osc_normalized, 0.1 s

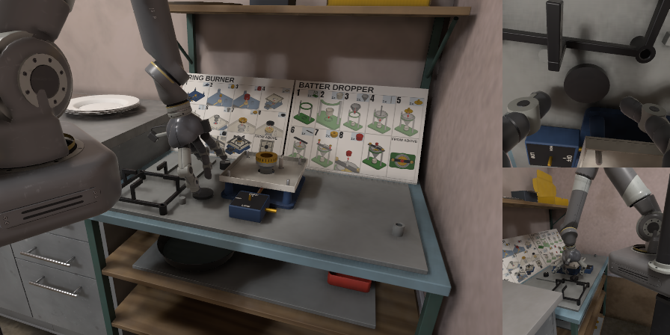R 442 139 846, 16 -21 -97, 80 60 0, 73, tips 0 -50 176, 30 125 157, 0 47 178, -30 125 157. Base. Camera -9 -561 1231, 61 68 -39, 75 -66 2

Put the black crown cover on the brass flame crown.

[-0.003, -0.001, -0.059, 0.000, 0.000, 0.000, 0.19, 0.000, 0.031, 0.000, 0.000, -0.008, 0.008, 0.000, -0.052, -0.006, 0.000, -0.023, 0.012, 0.000, 0.000, 0.000]
